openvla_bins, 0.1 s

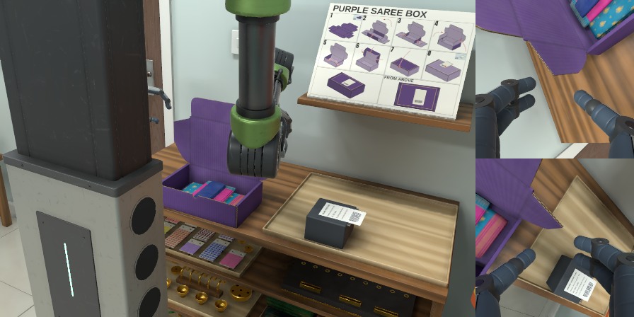R 103 -63 1289, 32 65 69, 90 -44 1, 45, tips 0 -32 145, 12 31 146, -12 30 146. L -253 -152 1480, 71 56 43, -63 77 5, 45, tips 0 32 146, 12 -30 147, -12 -31 147. Base. Camera 715, 3 -91 -41

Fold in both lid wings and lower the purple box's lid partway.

140 129 137 141 110 118 91 128 128 128 128 128 128 128 128 128 132 128 136 119 119 115 91 128 128 128 128 128 128 128 128 128 128 128 128
